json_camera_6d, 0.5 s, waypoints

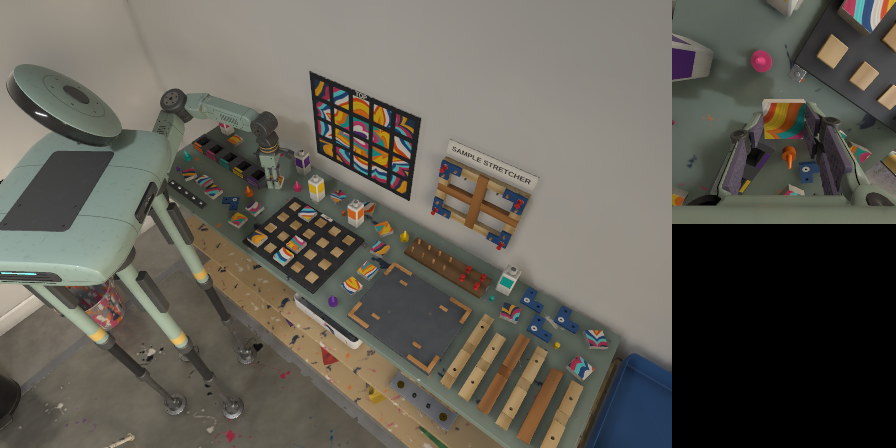R -226 -169 1551, 4 64 77, -14 77 -62, 49. Base. Camera 1162, -4 -64 -77
{"arm": {"position": [-0.226, -0.169, 1.551], "rotation": [0.989, 0.086, -0.123, -0.145, 0.767, -0.625], "gripper": 0.049}, "base": [0.000, 0.000, 0.000]}

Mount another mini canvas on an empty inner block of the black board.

{"arm": {"position": [-0.174, -0.086, 1.481], "rotation": [0.896, -0.368, 0.250, 0.443, 0.679, -0.585], "gripper": 0.041}, "base": [0.000, 0.000, 0.000]}
